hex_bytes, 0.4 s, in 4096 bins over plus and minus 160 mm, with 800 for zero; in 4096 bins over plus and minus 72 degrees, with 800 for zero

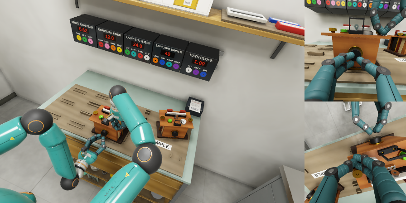R -86 676 506, 0 100 1, -82 -1 58, 0, tips 0 -3 145, 12 3 146, -12 5 146. L -179 751 480, 33 0 94, 94 0 -33, 4, tips 0 12 145, 12 -10 147, -12 -10 146. Base. Camera 823, 9 68 73, 99 -13 0

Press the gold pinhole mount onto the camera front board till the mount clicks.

80C8037C5800800800FFF80080C7FA80080080080080080081580175B800800800D1D80089D7F78007567FB8007577F6800800800
